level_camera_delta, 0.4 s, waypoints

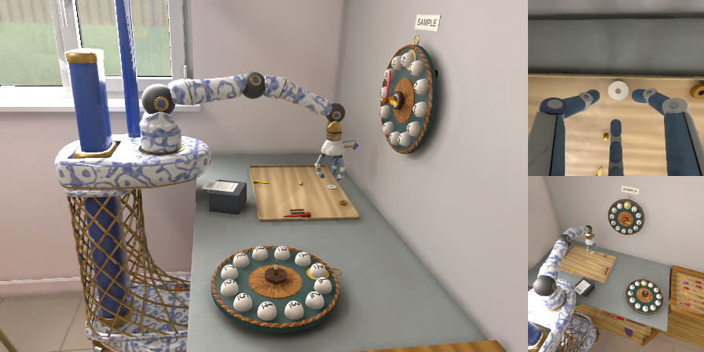R 288 602 1495, 4 100 1, -39 2 -92, 54, tips 0 -35 146, 30 17 146, -30 17 146. Base. Camera 660, 1 38 92, 100 -3 0

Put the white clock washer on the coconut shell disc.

R501542496500500500501t500499501i500500500m500500500 B500499500
